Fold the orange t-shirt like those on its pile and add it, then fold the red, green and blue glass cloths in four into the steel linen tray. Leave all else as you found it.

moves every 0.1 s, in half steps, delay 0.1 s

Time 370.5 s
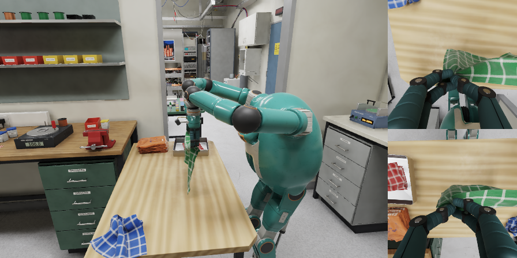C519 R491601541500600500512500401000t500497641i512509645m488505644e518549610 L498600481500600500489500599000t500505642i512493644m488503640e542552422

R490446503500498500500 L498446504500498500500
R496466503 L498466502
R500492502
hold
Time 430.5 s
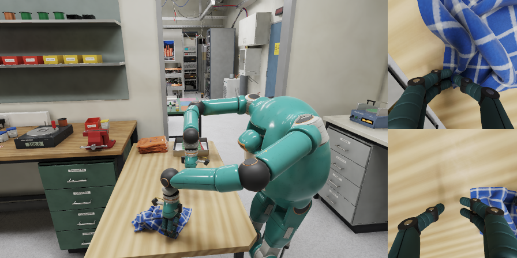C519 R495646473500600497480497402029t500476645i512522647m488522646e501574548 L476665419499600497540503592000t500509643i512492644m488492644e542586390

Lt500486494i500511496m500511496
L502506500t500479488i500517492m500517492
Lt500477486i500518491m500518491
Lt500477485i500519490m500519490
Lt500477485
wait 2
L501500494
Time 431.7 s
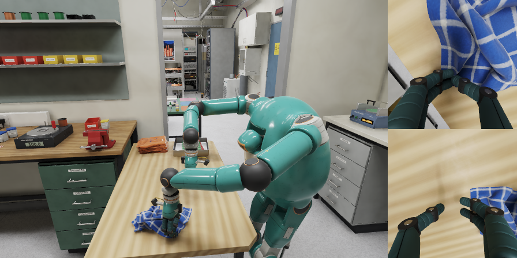C519 R495646473500600497480497402029t500476645i512522647m488522646e501574548 L476663416499600498538502592000t500507642i512494644m488494644e542586389

L501474476
L501474476500496500500
L501474476502496500500
L500476478502496498500
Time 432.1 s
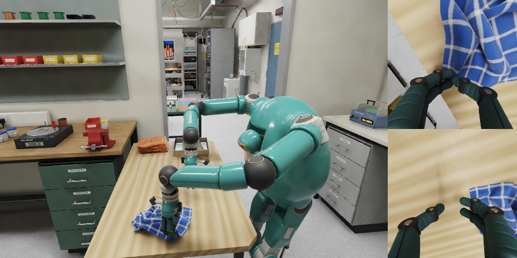C519 R495646473500600497480497402029t500476645i512522647m488522646e501573548 L477658412499600499536501593000t500507642i512494644m488494644e544583386

L500478478500496498500
L501482482
L501486486500498500500
L500492492
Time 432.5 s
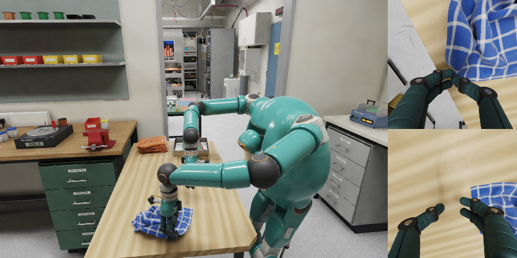C519 R495646473500600497480497402029t500476645i512522647m488522646e501574548 L477652407500600500534500594000t500507642i512494644m488494644e546580384

hold
hold
hold
hold
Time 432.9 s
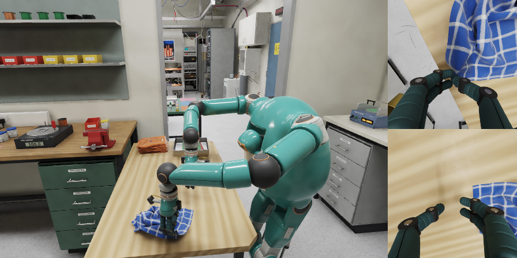C519 R495646473500600497480497402029t500476645i512522647m488522646e501574548 L477652406500600500533500594000t500507642i512494644m488494644e546579384

hold
R496504477
R493508454500498500500e506502450
R492510446500496500500 L502502500
R492512447 L502502500
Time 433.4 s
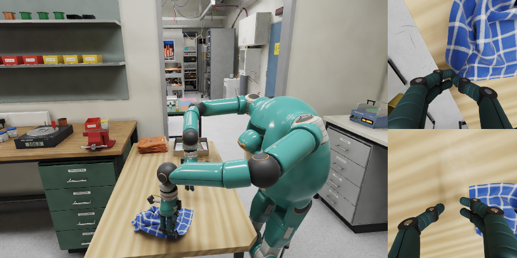C519 R494647469500600497481497402028t500476645i512522647m488522646e502574543 L477652407500600500533500594000t500507642i512494644m488494644e546580384

R493514454500498500500
R494514458500496500500 L500502502500498500500
R493514462 L500502502
R495516464500498502500 L500502502
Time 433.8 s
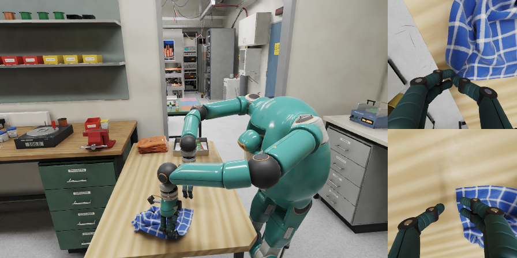C519 R492649459500600497483498402028t500476645i512522647m488522646e504577532 L477652407500600500533500594000t500507642i512494644m488494644e546580384

R496518471500498502500 L502502502
R495518475 L502502502
R494520478500498500500 L502502502
R496522479 L500502502
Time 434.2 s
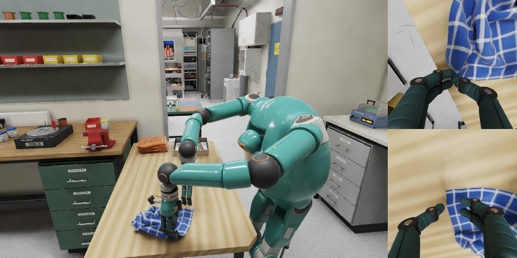C519 R491653452500600498484498401028t500476645i512522647m488522646e507579525 L477652407500600500533500595000t500507642i512494644m488494644e546580384

R497524483500498500500 L500502502
R497526485 L500502502
R498526489500498500500 L502502502502498500500
R500524492
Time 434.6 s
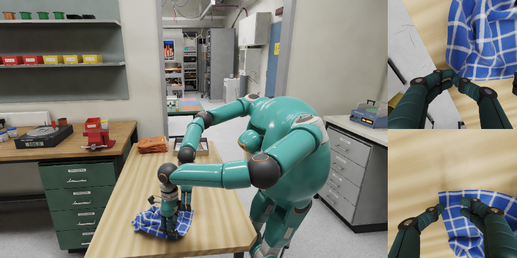C519 R490658448500600498486498401028t500476645i512522647m488522646e510583519 L477653408500600500533500595000t500507642i512494644m488494644e546580384

R501522496
R500518498 L500502502
R500516500
R500516500
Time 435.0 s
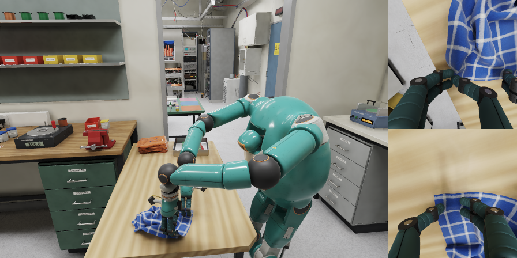C519 R490663447500600498487498401028t500476645i512522647m488522646e512586517 L477653408500600500532500595000t500507642i512494644m488494644e546580384

R500516500
R500512500 L502500502
R500508500
L500502500
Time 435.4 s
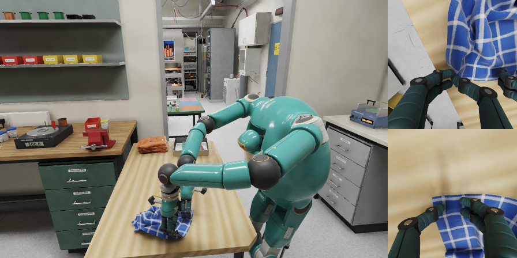C519 R490666447500600498487498401028t500476645i512522647m488522646e513588517 L477653408500600500532500595000t500507642i512494644m488494644e546580384

hold
Rt500501500
hold
Ri500501500
L498496500
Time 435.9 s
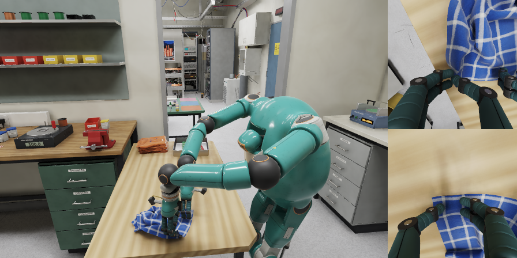C519 R490666447500600498487498401028t500477645i512522647m488522646e513588517 L478654408500600500532500595000t500507642i512494644m488494644e546581384

hold
R500504500
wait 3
R500506500
Rt500506499i500495499m500495499
R498506498t500514495i500489497m500489497
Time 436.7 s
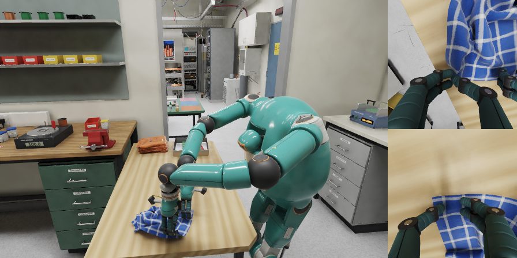C519 R490666447500600498487498401028t500477645i512522646m488522646e513588517 L477653408500600500532500595000t500507642i512494644m488494644e546580384

Rt500523490i500482494m500482494
R500504498t500526487i500479492m500479492
R500502498t500517492i500484494 L500498500
R501500496t500510496i500490497m500490497
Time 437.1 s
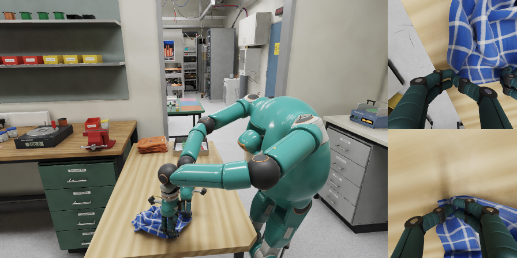C519 R490667446500600498487498401000t500494639i512510643m488509643e513588516 L477653408500600500532500595000t500507642i512494644m488494644e546580384

Rt500506498i500493498m500493498
Rt500503500i500496499m500496499
Rt500502501i500497500m500498500
hold
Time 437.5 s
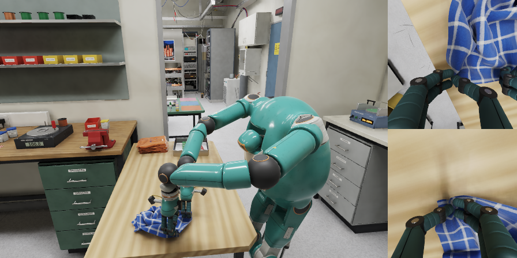C519 R490667446500600498487498401000t500493641i512509644m488508644e513588516 L477653408500600500532500595000t500507642i512494644m488494644e546580384

R498502498t500504499i500495499m500495499
Rt500509496i500492497m500491497
R498504498m500492497
Rt500507497i500493498m500493498
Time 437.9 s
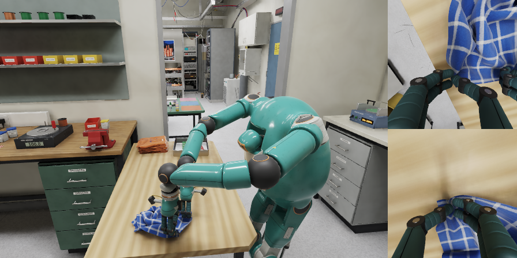C519 R490666446500600498487498401000t500493642i512508644m488508644e514588515 L477653408500600500532500595000t500507642i512494644m488494644e546580384

Rt500515493i500487495m500488495
R500504498t500522487i500481491m500482491
Rt500523486i500481490m500481490
Ri500481490m500480490
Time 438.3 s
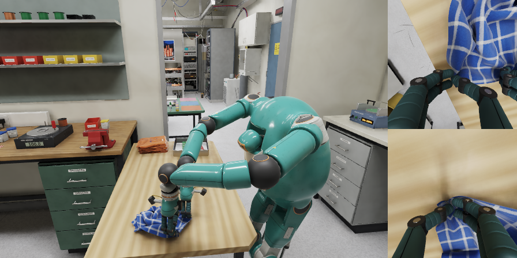C519 R490666445500600498487498401000t500494642i512507644m488507644e514588515 L477653408500600500532500595000t500507642i512494644m488494644e546580384

R500506500t500523486
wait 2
R501492504500498500500 L502492502500498500500
R500478510e485478515 L505484507500496500500
R499462514i500481490 L506476511500496500500
R501454516 L508474514500494500500
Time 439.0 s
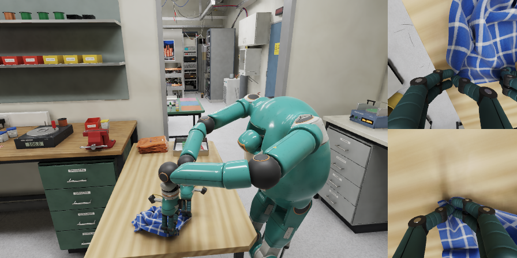C519 R490664446500600498488498401000t500495642i512507644m488506644e512587517 L478651409500600500531500595000t500507642i512494644m488494644e546579383

R500446520502498500500 L509470516500494500500
R500444522 L511468516500494500500
R500442520502498498500 L511466516500492498500
R502444521502498498500 L511468514500492498500
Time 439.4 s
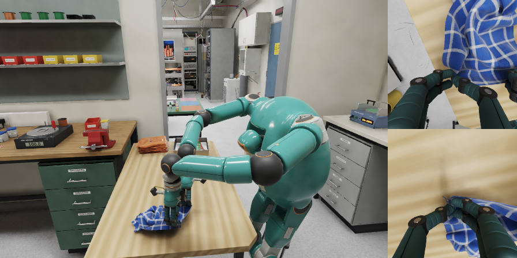C519 R490653450499600498488498401000t500495642i512507644m488506644e508579522 L480645412499600500526500596000t500507642i512494644m488494644e547576382

R502446521 L509470514500494500500
R500450518502498500500 L509472514500494500500
R501460515 L508476512
R500468510e496474509 L506482509500496498500
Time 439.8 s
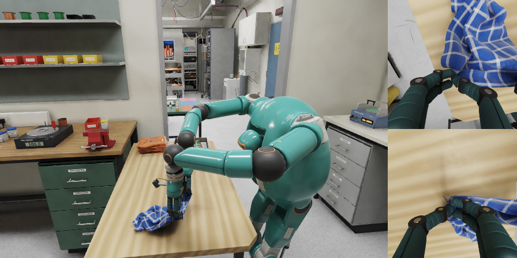C519 R490642455499600499490499401000t500495642i512507644m488506644e506573527 L482638415500600500521500598000t500507642i512494644m488494644e548573381

R501482506 L503490505
R500494502500498498500
hold
hold
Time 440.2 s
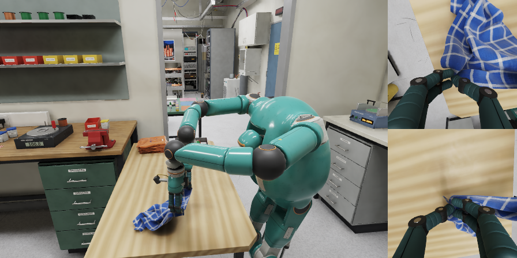C519 R490637456500600500491500400000t500495642i512507644m488506644e505569529 L483636417500600500520500598000t500507642i512494644m488494644e548572382

hold
hold
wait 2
R498482512 L502484509500496502500
R496464522500498500500 L503466517500494502500
